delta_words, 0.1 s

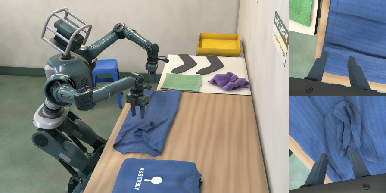R -57 936 1615, 1 100 1, 85 0 -52, 42. L 31 940 2048, 0 100 -1, -19 -1 -98, 40. Base. Camera 1836, -1 46 89, 100 2 0

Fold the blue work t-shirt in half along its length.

R down 6 near 11 ccw 8 B500500500
